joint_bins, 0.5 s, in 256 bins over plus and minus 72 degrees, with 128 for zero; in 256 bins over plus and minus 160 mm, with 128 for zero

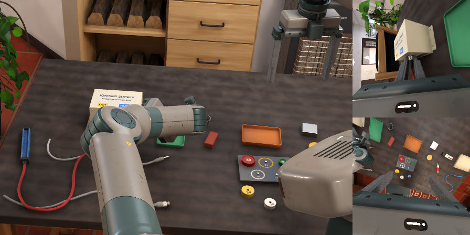R joints 120 24 -106 67 -63 98 -139, 700 -175 313, 0 0 -100, 0 -100 0, 128. L joints 94 9 -122 65 44 -84 44, 884 240 60, 63 63 -45, -8 -52 -85, 18. Torso joints 594. Camera -367 334 1015, 79 -16 -60, -16 -99 5

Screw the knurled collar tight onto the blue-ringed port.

128 128 128 128 128 128 128 255 128 128 128 129 126 127 128 1 128
